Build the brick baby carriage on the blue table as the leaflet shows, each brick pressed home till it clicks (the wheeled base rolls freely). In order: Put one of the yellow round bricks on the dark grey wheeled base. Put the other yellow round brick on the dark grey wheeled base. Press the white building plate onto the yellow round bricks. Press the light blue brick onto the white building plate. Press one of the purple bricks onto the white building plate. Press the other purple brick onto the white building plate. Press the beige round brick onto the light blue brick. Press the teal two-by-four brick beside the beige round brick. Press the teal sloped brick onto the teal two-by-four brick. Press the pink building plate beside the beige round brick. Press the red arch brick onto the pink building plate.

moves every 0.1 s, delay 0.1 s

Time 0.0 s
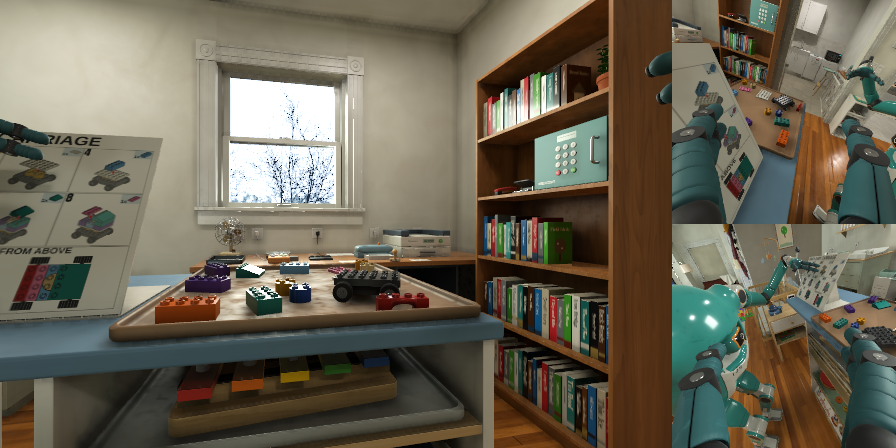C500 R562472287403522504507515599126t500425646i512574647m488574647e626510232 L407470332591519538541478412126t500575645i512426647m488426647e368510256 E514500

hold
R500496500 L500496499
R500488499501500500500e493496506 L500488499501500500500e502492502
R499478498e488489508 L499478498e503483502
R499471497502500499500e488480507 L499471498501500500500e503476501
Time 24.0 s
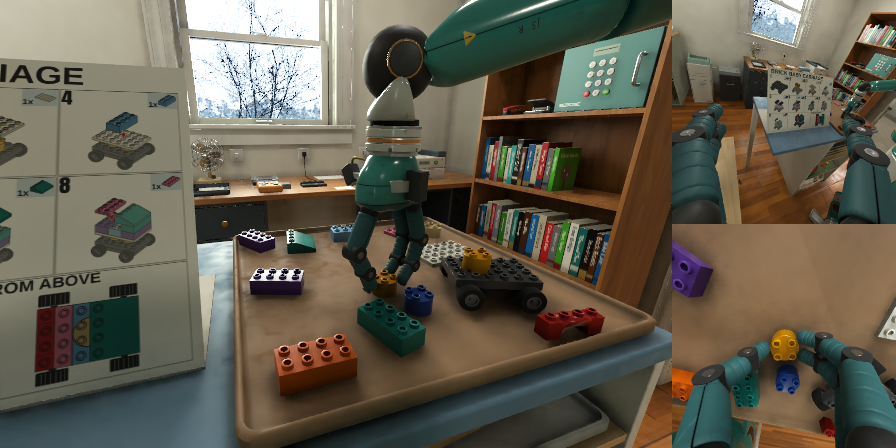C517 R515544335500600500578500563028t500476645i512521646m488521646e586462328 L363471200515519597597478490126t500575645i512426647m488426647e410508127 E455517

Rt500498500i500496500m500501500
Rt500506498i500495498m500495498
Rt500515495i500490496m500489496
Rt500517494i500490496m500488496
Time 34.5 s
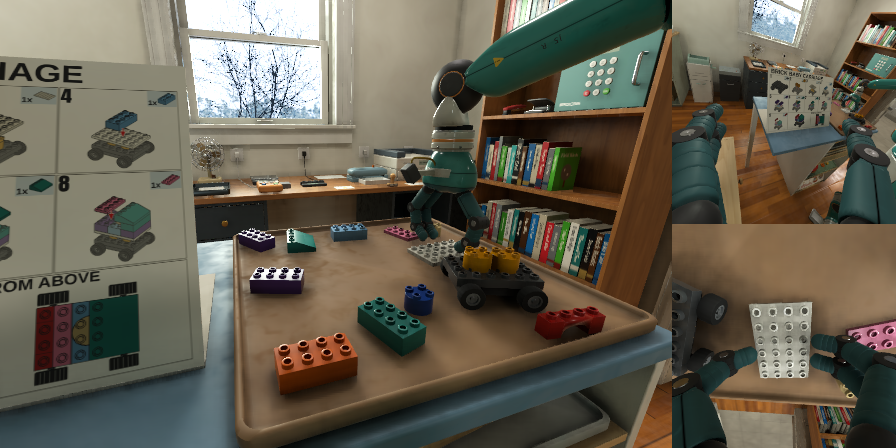C517 R544546365502600496458504591054t500464633i512535634m488535634e596459323 L363470200515519597597478490126t500575645i512426647m488426647e410508127 E455517

hold
R500502500
hold
hold
R500503500
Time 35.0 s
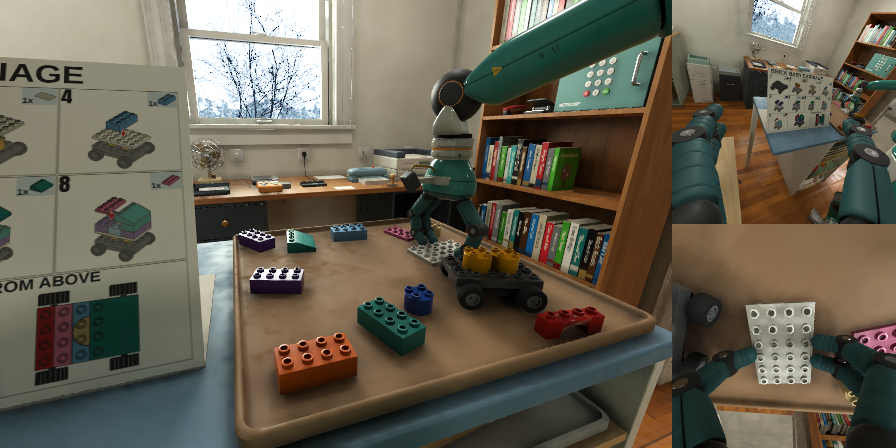C517 R544548365502600496458504591055t500464633i512535634m488535634e596460323 L363470200515519597597478490126t500575645i512426647m488426647e410508127 E455517

R500504500t500501501m500500501
R500504500
hold
hold
Rt500505499i500496499m500496499
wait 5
R500500500
R500495500
R501483498500501500500
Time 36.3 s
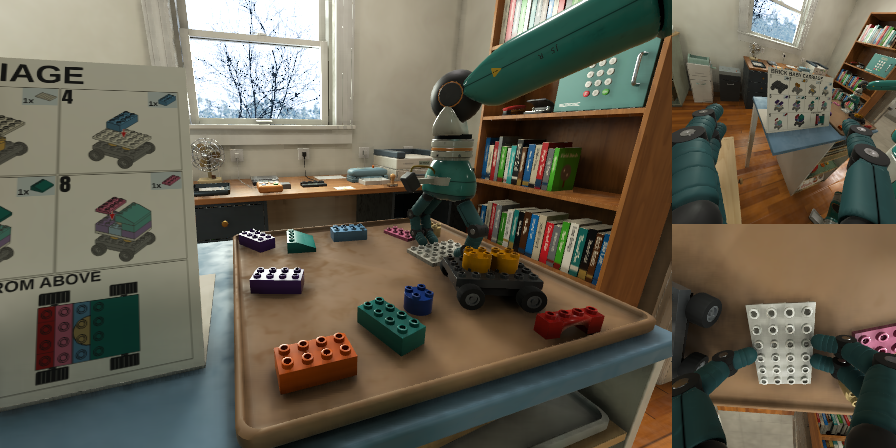C517 R544548365502600496458504591054t500464633i512535634m488535634e596460323 L363470200515519597597478490126t500575645i512426647m488426647e410508127 E455517

R503473493500504500500
R508468482501510501500
R513470470500515501500t500506498i500496499m500496499
R515474462500518501500
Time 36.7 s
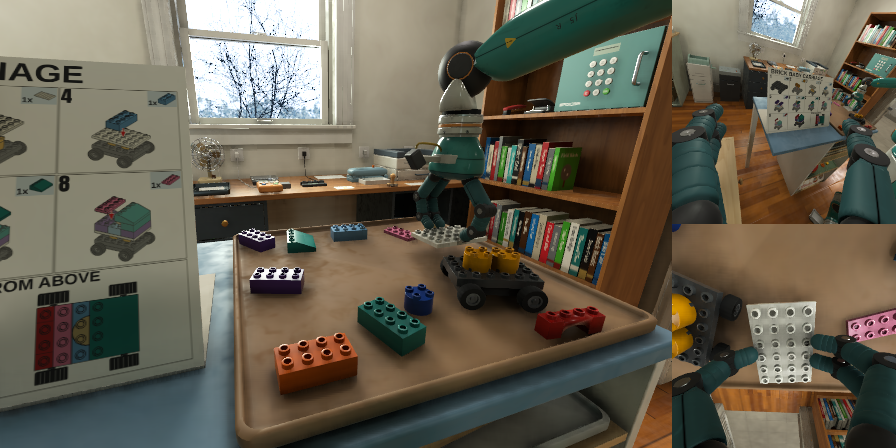C517 R545540363501600496462504593053t500465633i512534634m488534634e600455319 L363470200515519597597478490126t500575645i512426647m488426647e410508127 E455517

R516479459500519501500t500507498i500495499m500495499
R518488458499518500500e523482469
R517497460499517500500t500509498i500493499m500494499
R513506468499514501500
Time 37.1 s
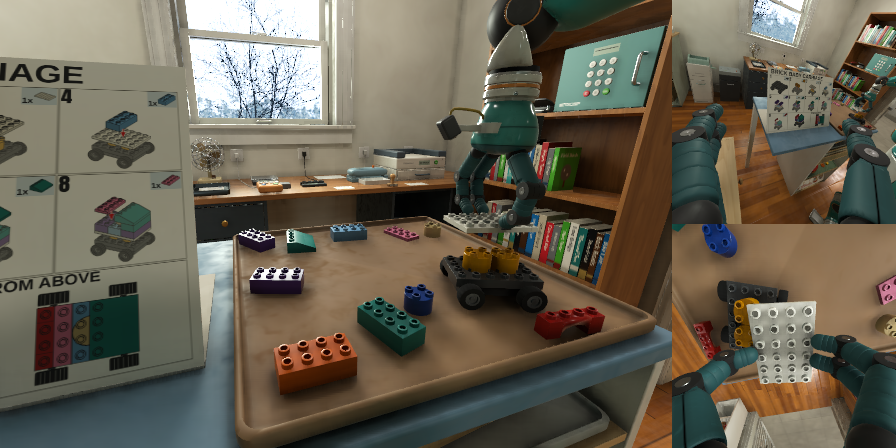C517 R553529345499600498491502600053t500465633i512534634m488534634e611445306 L363470200515519597597478490126t500575645i512426647m488426647e410508127 E455517

R509512478499510500500t500510497i500492498m500493498
R504509489499506500500
Rt500511496i500491498m500492498
R500500500
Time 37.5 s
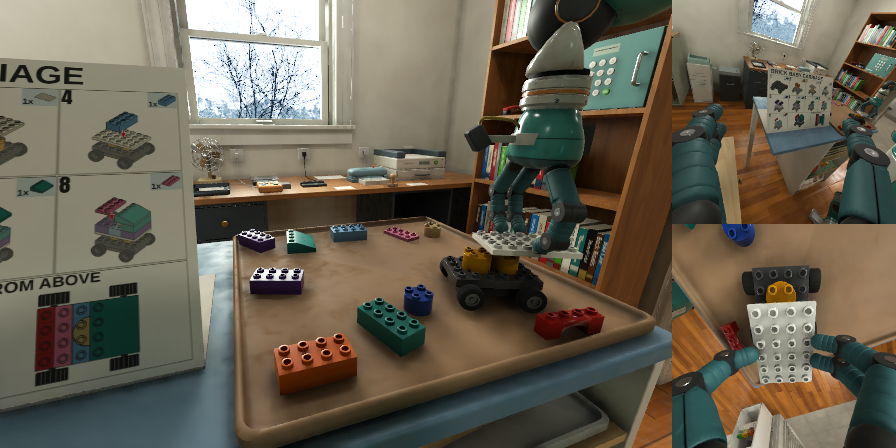C517 R557532335498600497507503600053t500465633i512534634m488534634e615442300 L363470200515519597597478490126t500575645i512426647m488426647e410508127 E455517

Rt500512495i500490497m500491497
R499500500
R491501500501500500500t500513495i500489497m500490497
R482501501502500499500m500493498
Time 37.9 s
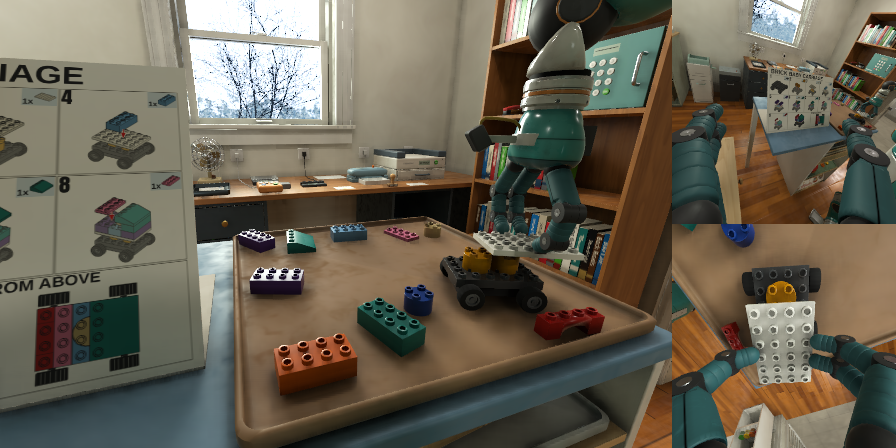C517 R557532334498600497507503600044t500470631i512531633m488531633e615442300 L363470200515519597597478490126t500575645i512426647m488426647e410508127 E455517

R479500501t500514494i500486494m500486494
R481500500501500499500i500487495m500486494
R489500500
Rt500512494m500484494
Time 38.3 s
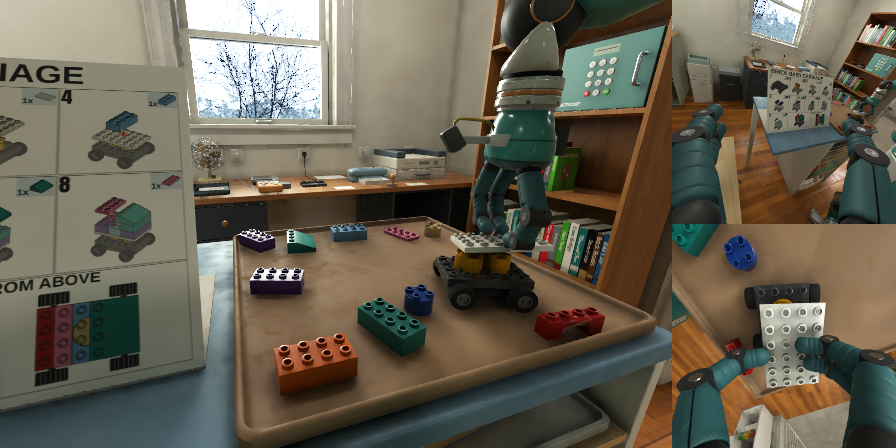C517 R549533335500600499507501600027t500477629i512516627m488527632e611445305 L363470200515519597597478490126t500575645i512426647m488426647e410508127 E455517

Rt500512494m500483493
Rt500513493i500498500m500482492
hold
R500501500t500513493i500498500m500480492
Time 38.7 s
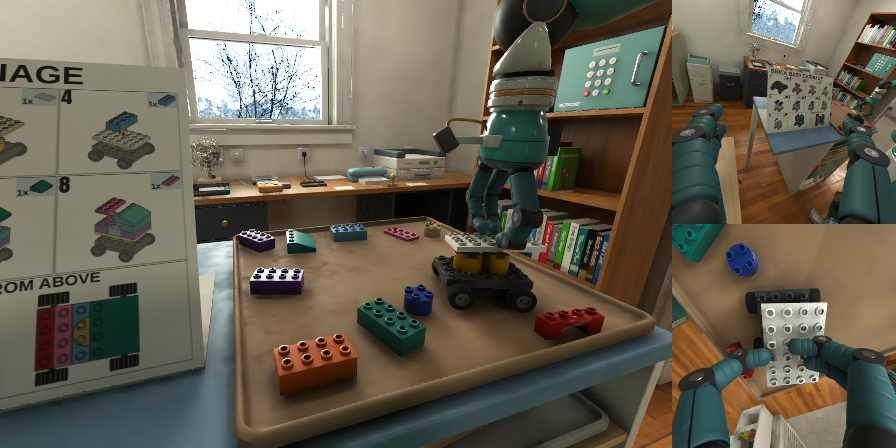C517 R548533335500600500507500600024t500479629i512512626m488528632e611445306 L363470200515519597597478490126t500575645i512426647m488426647e410508127 E455517

R500502500501499500500
R500503500
R500503500500500500500t500513493i500499500m500479491
R500503500
